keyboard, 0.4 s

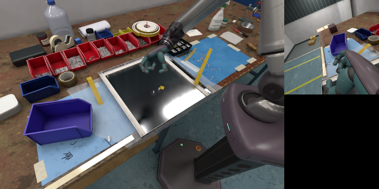R 76 426 451, 6 56 -83, -100 1 -6, 27, tips 16 18 107, 16 75 107, 6 44 75, -10 40 66, -21 39 59. Camera 680, 5 78 62, 100 -6 0

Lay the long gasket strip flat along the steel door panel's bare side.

> a29 f50 s38 i2 q28 j1
